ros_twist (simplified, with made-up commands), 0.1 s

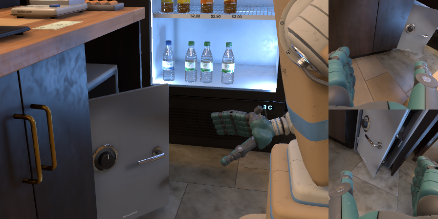R 318 -514 309, 94 13 -31, 25 -90 37, 156, tips 0 -96 181, 43 93 184, 14 93 184, -14 93 184, -43 93 184. L 325 317 308, 78 -58 -23, -54 -81 21, 156, tips 0 97 180, 43 -93 183, 14 -93 183, -14 -93 183, -43 -93 183. Camera 206 828 896, 23 -92 -33, -97 -24 -1

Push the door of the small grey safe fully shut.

right_twist: {linear: {x: 0.034, y: 0.097, z: -0.008}, angular: {x: -0.30, y: 0.25, z: 0.13}}
right_gripper: {position: 0.156}
right_thumb: {thumb_x: 0.000, thumb_y: 0.000, thumb_z: 0.000}
right_index: {index_x: 0.000, index_y: 0.000, index_z: 0.000}
right_middle: {middle_x: 0.000, middle_y: 0.000, middle_z: 0.000}
right_ring: {ring_x: 0.000, ring_y: 0.000, ring_z: 0.000}
right_little: {little_x: 0.000, little_y: 0.000, little_z: 0.000}
left_twist: {linear: {x: 0.000, y: 0.000, z: 0.000}, angular: {x: 0.00, y: 0.00, z: 0.00}}
left_gripper: {position: 0.156}
left_thumb: {thumb_x: 0.000, thumb_y: 0.000, thumb_z: 0.000}
left_index: {index_x: 0.000, index_y: 0.000, index_z: 0.000}
left_middle: {middle_x: 0.000, middle_y: 0.000, middle_z: 0.000}
left_ring: {ring_x: 0.000, ring_y: 0.000, ring_z: 0.000}
left_little: {little_x: 0.000, little_y: 0.000, little_z: 0.000}
